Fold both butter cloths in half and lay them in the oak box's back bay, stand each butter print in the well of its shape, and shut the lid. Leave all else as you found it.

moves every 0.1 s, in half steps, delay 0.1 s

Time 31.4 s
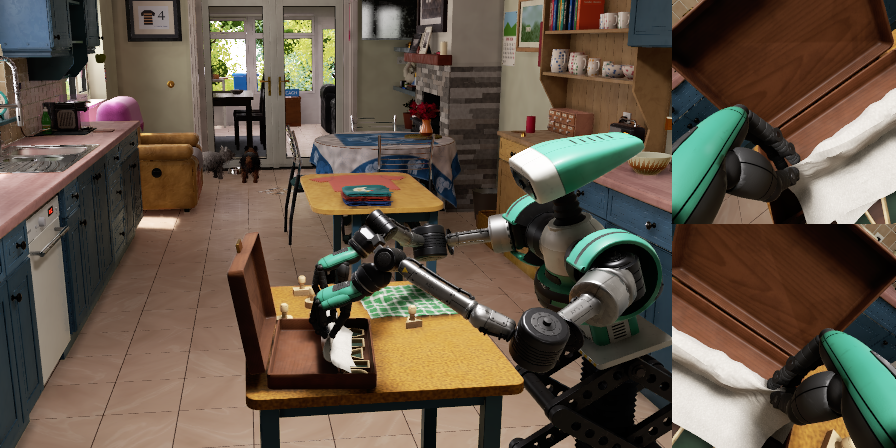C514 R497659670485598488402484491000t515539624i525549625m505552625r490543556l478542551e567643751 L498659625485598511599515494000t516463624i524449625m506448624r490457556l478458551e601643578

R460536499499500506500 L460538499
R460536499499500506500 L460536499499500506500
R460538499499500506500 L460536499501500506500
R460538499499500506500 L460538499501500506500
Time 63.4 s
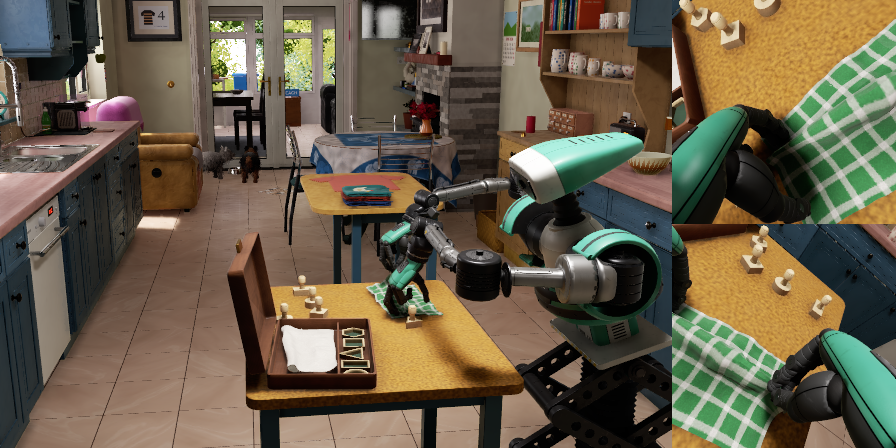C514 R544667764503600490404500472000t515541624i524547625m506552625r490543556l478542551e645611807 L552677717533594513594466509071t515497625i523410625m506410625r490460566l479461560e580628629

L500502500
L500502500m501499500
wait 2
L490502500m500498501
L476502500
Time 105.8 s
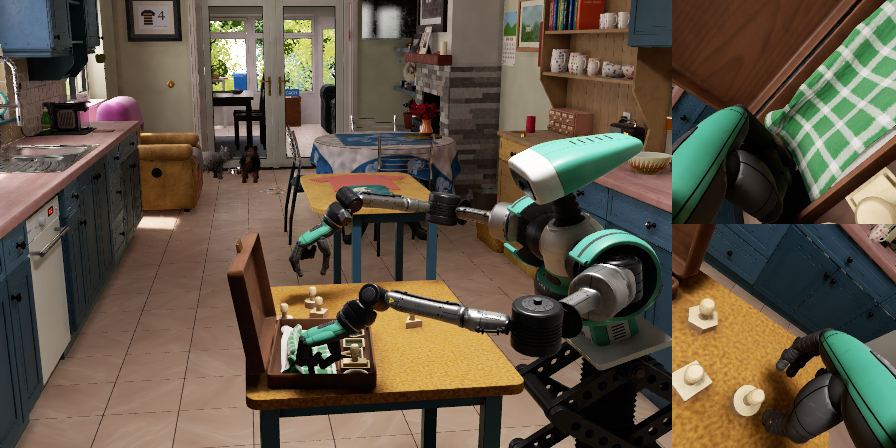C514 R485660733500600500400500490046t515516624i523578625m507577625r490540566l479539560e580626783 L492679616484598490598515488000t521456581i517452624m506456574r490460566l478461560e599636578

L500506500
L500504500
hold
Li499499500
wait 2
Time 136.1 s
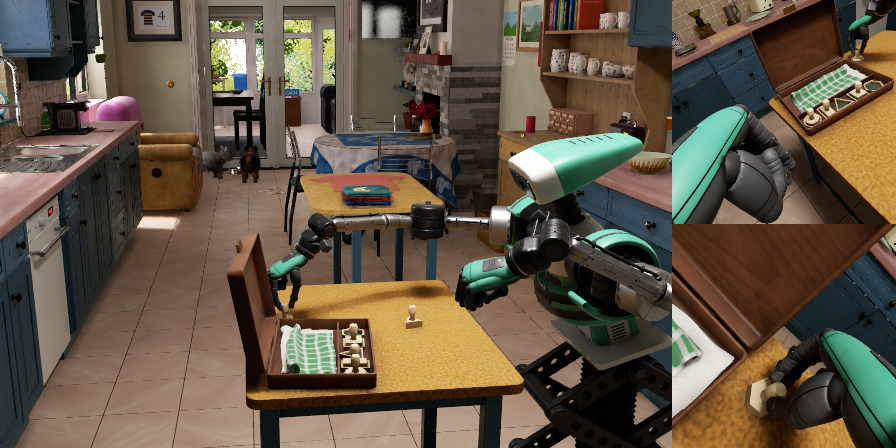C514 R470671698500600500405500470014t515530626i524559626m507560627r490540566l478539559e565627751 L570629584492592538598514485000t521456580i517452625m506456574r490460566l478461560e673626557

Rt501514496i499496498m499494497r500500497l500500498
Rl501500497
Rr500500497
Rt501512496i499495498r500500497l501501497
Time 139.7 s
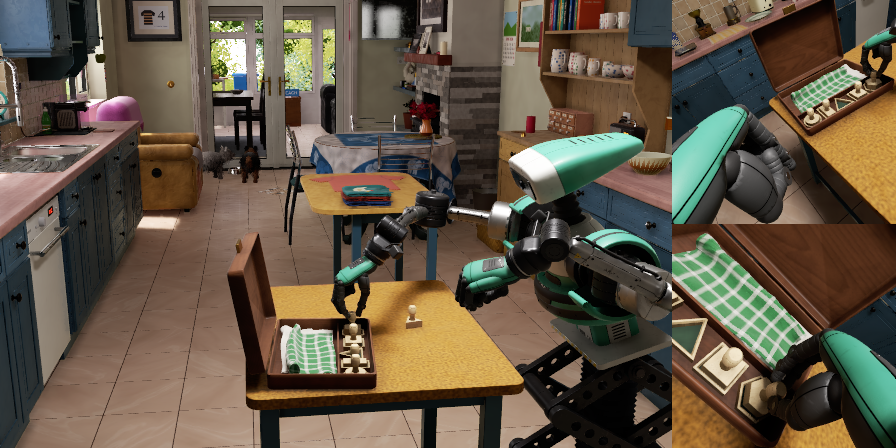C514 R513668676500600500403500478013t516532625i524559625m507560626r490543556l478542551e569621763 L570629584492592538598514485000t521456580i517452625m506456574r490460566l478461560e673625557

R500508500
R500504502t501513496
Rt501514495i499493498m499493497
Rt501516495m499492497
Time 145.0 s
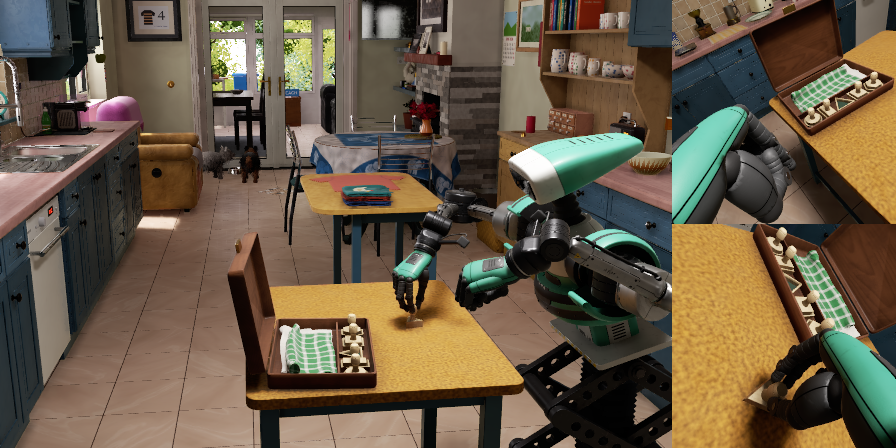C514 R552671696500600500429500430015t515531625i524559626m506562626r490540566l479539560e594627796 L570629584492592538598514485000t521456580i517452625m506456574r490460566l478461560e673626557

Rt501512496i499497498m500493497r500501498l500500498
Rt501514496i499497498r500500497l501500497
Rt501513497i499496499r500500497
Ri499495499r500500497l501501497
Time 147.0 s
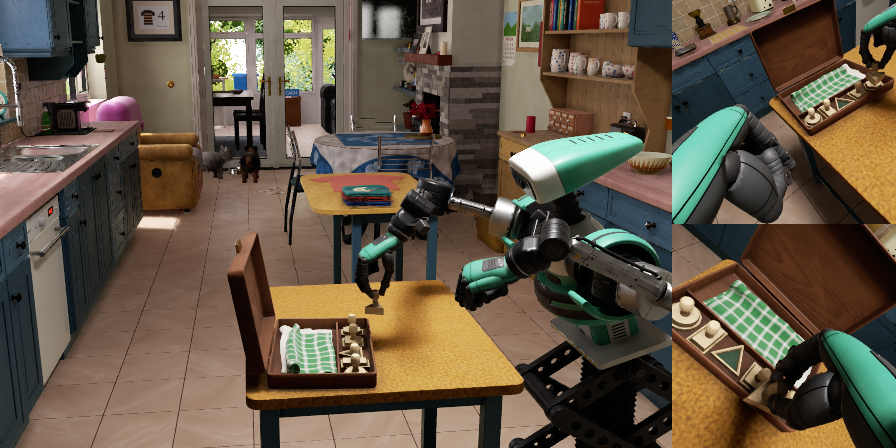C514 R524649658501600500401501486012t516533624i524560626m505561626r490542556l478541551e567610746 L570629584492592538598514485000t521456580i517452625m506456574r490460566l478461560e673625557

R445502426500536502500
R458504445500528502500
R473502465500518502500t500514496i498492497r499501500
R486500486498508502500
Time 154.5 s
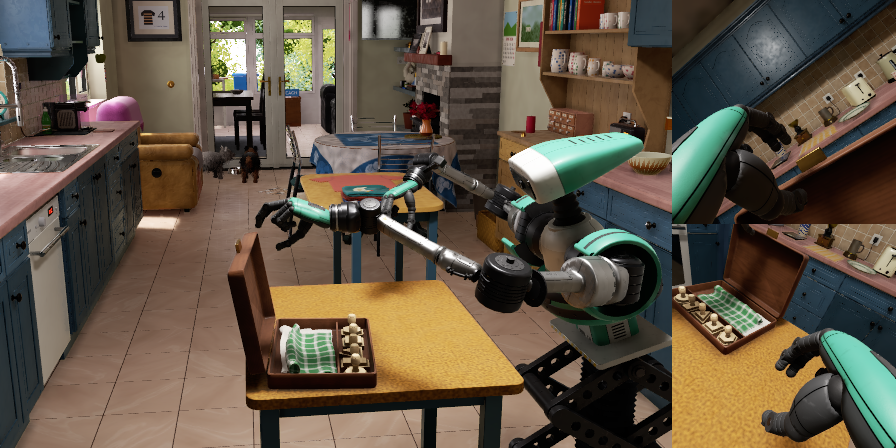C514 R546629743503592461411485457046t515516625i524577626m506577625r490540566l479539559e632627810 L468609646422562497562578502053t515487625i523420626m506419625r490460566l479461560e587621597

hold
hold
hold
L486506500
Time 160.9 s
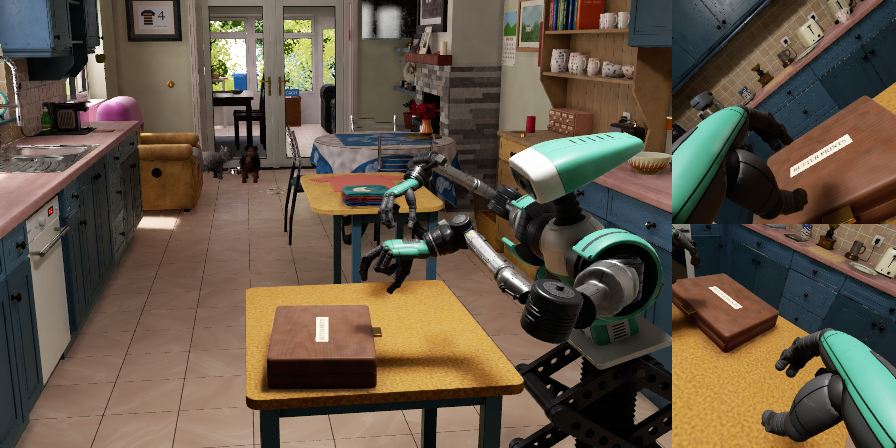C514 R546629744503592461411485457046t515516625i524577626m506577625r490540566l479539559e632627810 L528638650452587498587548503052t515487625i523420626m507420625r490460566l479461560e604627573

hold
hold
hold
hold
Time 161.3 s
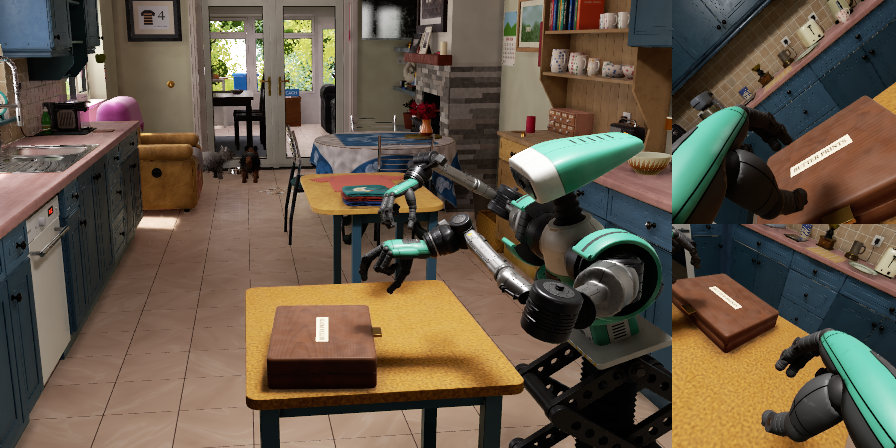C514 R546629744503592461411485457046t515516625i524577626m506577625r490540566l479539559e632627810 L528638650451587498587549503052t515487625i523420626m507420625r490460566l479461560e604627573

hold
hold
hold
hold
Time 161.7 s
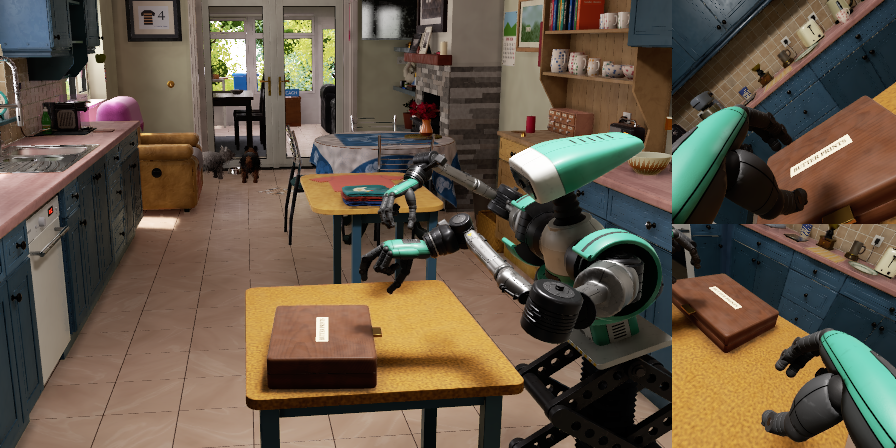C514 R546629744503592461411485457046t515516625i524577626m506577625r490540566l479539559e632627810 L528638650451587498587549503052t515487625i523420626m507420625r490460566l479461560e604627573

done
